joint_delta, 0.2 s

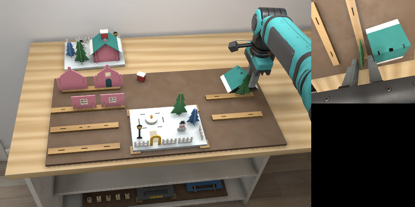R joints -9 12 94 0 74 82, 758 116 82, 0 0 -100, 95 30 0, 20. Camera -108 299 841, 67 10 -73, 18 -98 3

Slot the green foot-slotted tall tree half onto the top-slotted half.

R500501500500500500480
